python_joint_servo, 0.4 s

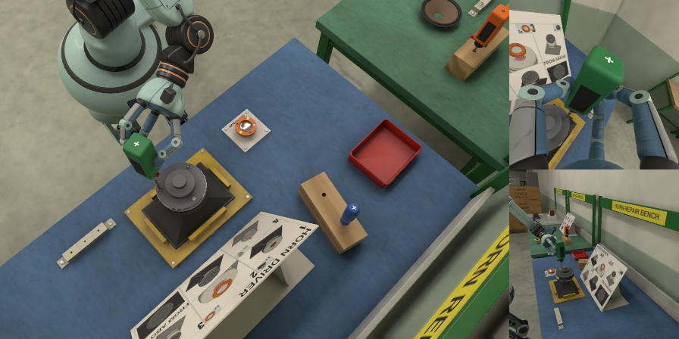R joints -6 -4 137 -90 66 -129, 371 -191 1164, 35 -88 -33, -93 -35 -5, 32, tips 0 -39 146, 12 13 142, -7 13 141. Torso joints 273. Base. Camera 769 -290 1909, -27 29 -92, 71 70 1
arm.servo_j([-0.099, -0.071, 2.386, -1.571, 1.150, -2.259])
arm.gripper.move(0.032)
arm.move_thumb(0.000, -0.039, 0.146)
arm.move_index(0.012, 0.013, 0.142)
arm.move_middle(-0.007, 0.013, 0.141)
torso.move(0.273)
base.move(0.000, 0.000, 0.000)

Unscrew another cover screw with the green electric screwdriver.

arm.servo_j([-0.094, -0.058, 2.386, -1.566, 1.143, -2.269])
arm.gripper.move(0.017)
arm.move_thumb(0.000, -0.013, 0.138)
arm.move_index(-0.001, -0.001, 0.133)
arm.move_middle(0.000, 0.000, 0.133)
